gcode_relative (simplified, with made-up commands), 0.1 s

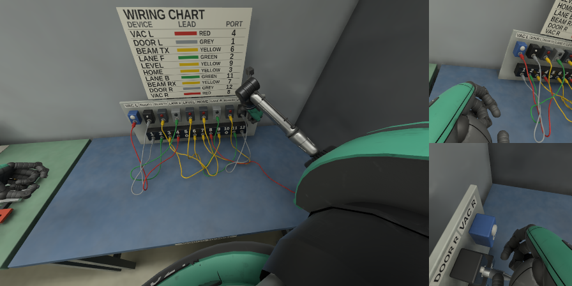R 514 -441 199, 59 2 -81, -39 -87 -31, 11, tips 17 29 106, 17 66 108, 7 44 74, -10 41 64, -21 39 59. L 482 289 224, -22 -73 -65, -97 24 5, 11, tips 18 -28 106, 17 -65 108, 6 -43 74, -10 -40 66, -21 -39 60. Base. Head -28 45. Camera 80 -38 596, 61 -33 -72, -47 -88 1

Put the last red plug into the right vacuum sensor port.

T1 G91 G1 X-14.5 Y-0.2 Z7.9 A-0.4 B-0.1 C2.0 S11.2
T1 M100 (ring) 0.0 0.0 1.0
T2 G91 G1 X0.0 Y0.0 Z0.0 A0.0 B0.0 C0.0 S11.9
